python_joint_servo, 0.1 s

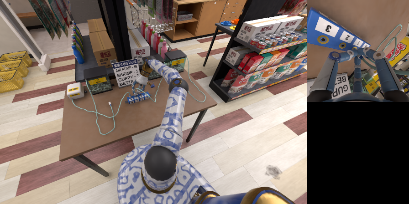R joints 67 81 74 57 140 -88 89, 541 -254 861, 4 56 -82, 23 80 56, 6, tips 0 -9 144, 10 1 145, -13 7 146. Torso joints 498. Camera -5 97 1518, 46 -45 -77, -70 -72 0
arm.servo_j([1.170, 1.411, 1.299, 1.000, 2.451, -1.532, 1.554])
arm.gripper.move(0.006)
arm.move_thumb(0.000, -0.009, 0.144)
arm.move_index(0.010, 0.001, 0.145)
arm.move_middle(-0.013, 0.007, 0.146)
torso.move(0.498)

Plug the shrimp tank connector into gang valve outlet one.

arm.servo_j([1.165, 1.423, 1.292, 0.997, 2.445, -1.523, 1.550])
arm.gripper.move(0.004)
arm.move_thumb(0.000, -0.007, 0.143)
arm.move_index(-0.013, 0.003, 0.133)
arm.move_middle(0.010, -0.004, 0.130)
